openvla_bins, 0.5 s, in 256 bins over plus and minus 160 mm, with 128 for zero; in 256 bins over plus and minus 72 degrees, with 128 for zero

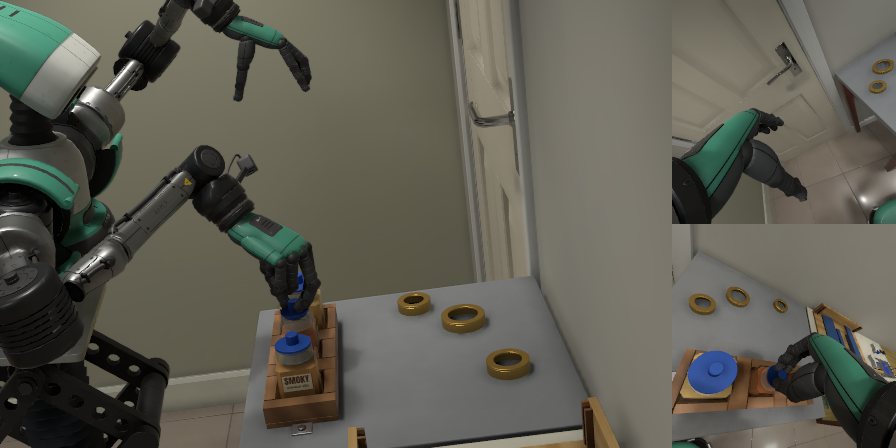R -61 106 1437, 14 92 36, 91 3 -42, 9, tips 15 35 124, 23 58 125, 6 59 125, -10 42 56, -22 42 51. L -112 -235 1783, 14 92 36, -99 16 -3, 96, tips 15 12 123, 21 -106 124, 4 -106 125, -13 -107 122, -28 -104 102. Base. Camera 1623, -14 -92 -36

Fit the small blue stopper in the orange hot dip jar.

130 143 134 128 128 128 0 128 128 128 128 128 128 128 128 128 128 128 128 128 128 128 128 128 128 128 128 128 255 128 128 128 128 128 128 128 128 128 128 128 128 128 128 128 128 128 128
